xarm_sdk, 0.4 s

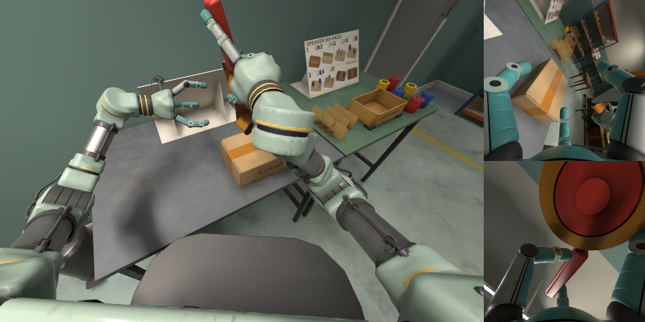R 541 29 465, 96 29 3, -28 93 -24, 121, tips 0 5 129, 82 52 138, -92 48 135. L 643 171 272, 46 -85 -25, 12 -22 97, 112, tips 0 64 147, 55 -32 146, -55 -32 147. Base. Head 3 50. Camera 104 6 637, 64 3 -77, 5 -100 0
right.set_servo_cartesian([541.3, 28.7, 465.1, -82.0, 76.1, -65.1])
right.set_gripper_position(723)
right.move_thumb(0.0, 4.9, 129.3)
right.move_index(82.2, 51.7, 138.2)
right.move_middle(-91.6, 47.7, 135.5)
left.set_servo_cartesian([643.0, 171.2, 272.3, 104.6, -0.1, 28.2])
left.set_gripper_position(667)
left.move_thumb(0.0, 63.7, 146.6)
left.move_index(55.5, -31.7, 146.3)
left.move_middle(-55.3, -31.8, 146.7)
base.move(0.0, 0.0, 0.0)
head.move(3.1, 50.0)

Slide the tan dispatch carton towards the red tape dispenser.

right.set_servo_cartesian([540.4, 29.6, 467.0, -81.8, 76.0, -64.9])
right.set_gripper_position(710)
right.move_thumb(0.0, 17.8, 114.7)
right.move_index(79.0, 37.2, 143.5)
right.move_middle(-88.9, 38.0, 140.1)
left.set_servo_cartesian([642.3, 171.9, 273.8, 104.6, -0.1, 28.2])
left.set_gripper_position(666)
left.move_thumb(0.0, 63.7, 146.5)
left.move_index(55.0, -32.2, 146.4)
left.move_middle(-55.3, -31.9, 146.4)
base.move(1.2, -2.6, 0.4)
